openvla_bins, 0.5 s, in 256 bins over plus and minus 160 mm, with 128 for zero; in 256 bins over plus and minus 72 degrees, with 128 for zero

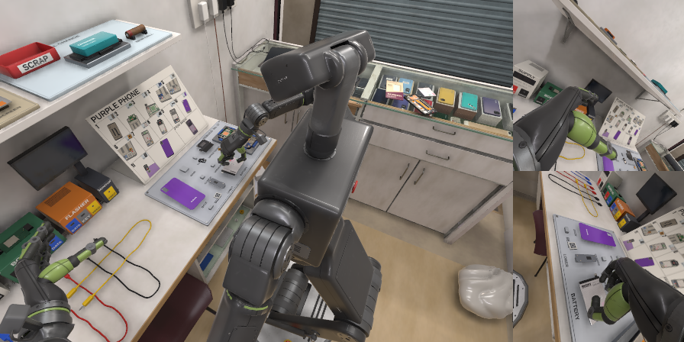R -91 -28 1009, 0 66 75, -94 25 -22, 16, tips 17 25 107, 17 69 108, 6 43 74, -9 41 65, -21 39 60. L -364 128 513, 19 -61 77, 97 22 -7, 96, tips 15 12 123, 21 -106 124, 4 -106 125, -13 -107 122, -28 -104 102. Base. Camera 773, -1 -66 -75

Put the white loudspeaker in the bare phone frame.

96 192 85 129 164 169 43 128 128 128 128 128 128 128 128 128 128 128 128 128 128 128 127 129 128 128 128 128 255 128 128 128 128 128 128 128 128 128 128 128 128 128 128 128 128 128 128
